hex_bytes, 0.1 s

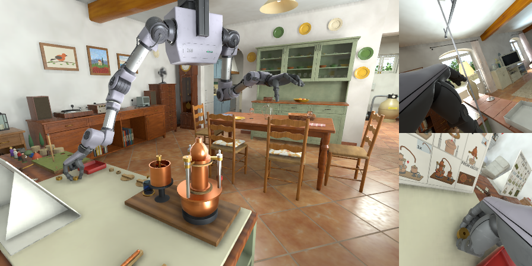R -622 440 877, 0 100 0, -97 0 -23, 20, tips 15 27 124, 22 62 125, 5 63 125, -11 40 60, -27 38 55. L 406 41 923, 9 71 -70, -47 65 59, 96, tips 15 12 123, 26 -105 124, 5 -106 125, -16 -106 122, -40 -102 103. Base. Camera 467, 0 25 97, 100 1 0

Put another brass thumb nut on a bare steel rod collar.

800800766800800800F0680080080080080080080080080080080D7EE80080B7F0800800800800800800000800800800800800800800800800800800800800800800800800800
